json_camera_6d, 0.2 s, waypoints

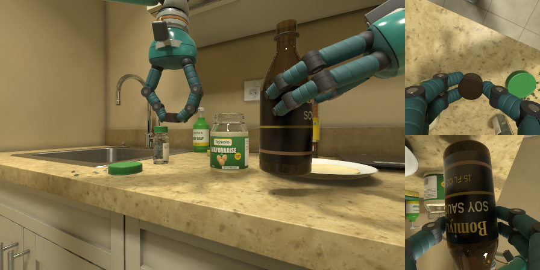R 117 -45 255, -71 40 58, -63 1 -78, 56, tips 0 -38 145, 12 34 146, -12 36 146. L -55 -39 355, 0 100 1, -99 0 16, 21, tips 0 19 145, 12 -19 146, -12 -19 146. Camera 87, 0 -100 -1
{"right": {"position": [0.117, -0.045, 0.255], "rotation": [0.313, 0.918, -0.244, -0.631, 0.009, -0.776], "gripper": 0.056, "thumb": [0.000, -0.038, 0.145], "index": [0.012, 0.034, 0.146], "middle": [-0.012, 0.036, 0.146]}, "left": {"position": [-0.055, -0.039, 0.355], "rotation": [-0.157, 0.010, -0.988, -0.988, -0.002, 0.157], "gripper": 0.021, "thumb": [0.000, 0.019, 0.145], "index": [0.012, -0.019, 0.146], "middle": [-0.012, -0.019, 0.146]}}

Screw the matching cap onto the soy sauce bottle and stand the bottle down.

{"right": {"position": [0.118, -0.046, 0.255], "rotation": [0.320, 0.916, -0.242, -0.621, 0.010, -0.783], "gripper": 0.041, "thumb": [0.000, -0.008, 0.136], "index": [0.012, 0.010, 0.141], "middle": [-0.012, 0.011, 0.141]}, "left": {"position": [-0.004, -0.121, 0.320], "rotation": [-0.208, 0.001, -0.978, -0.978, -0.001, 0.208], "gripper": 0.006, "thumb": [0.000, -0.007, 0.132], "index": [0.012, 0.003, 0.137], "middle": [-0.012, 0.001, 0.138]}}
